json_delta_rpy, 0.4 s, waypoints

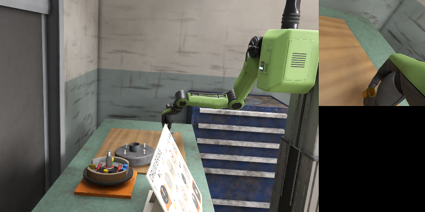R 438 -453 880, -1 0 -100, 43 -90 0, 7, tips 15 32 124, 16 63 125, 6 44 65, -10 41 57. Base. Camera 671 1155 1380, -11 -97 -22, -99 10 6

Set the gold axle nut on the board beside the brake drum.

{"arm": {"position": {"x": 27.0, "y": 97.4, "z": 22.7}, "rotation": {"roll": 1.0, "pitch": 0.2, "yaw": 22.4}, "grip": 0.00, "thumb": {"thumb_x": 1.4, "thumb_y": 14.8, "thumb_z": -4.6}, "index": {"index_x": 1.1, "index_y": -14.3, "index_z": -4.7}, "middle": {"middle_x": 0.0, "middle_y": 1.0, "middle_z": -1.5}, "ring": {"ring_x": 0.0, "ring_y": 0.9, "ring_z": -0.8}}}
